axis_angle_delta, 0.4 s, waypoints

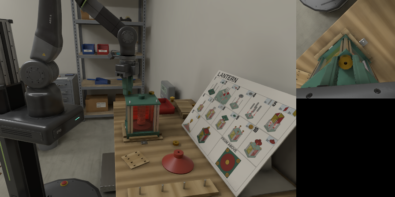R 422 75 171, 0 0 -100, 22 98 0, 24. Base. Camera 688 -660 406, -22 92 -32, 97 24 3

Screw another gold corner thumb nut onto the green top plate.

position: 0.0 0.0 -0.2; rotation: 0.00 0.00 -1.00 51.2; gripper: 1.5
base: 0.0 0.0 0.0
